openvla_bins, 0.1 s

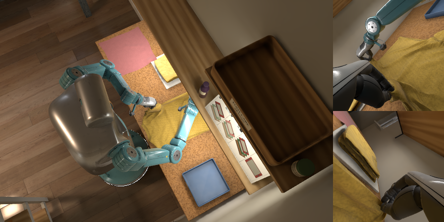R 186 -135 1753, 33 -14 93, -5 -99 -13, 0, tips 15 42 123, 21 56 125, 4 53 124. L -97 -21 1675, 1 32 95, -98 20 -6, 0, tips 7 -50 120, 18 -52 124, 3 -55 126. Base. Camera 1698, -1 -30 -95

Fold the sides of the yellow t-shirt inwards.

131 134 127 128 128 128 0 128 128 128 128 128 128 128 128 128 133 138 128 132 128 130 0 128 128 128 128 128 128 128 128 128 128 128 128
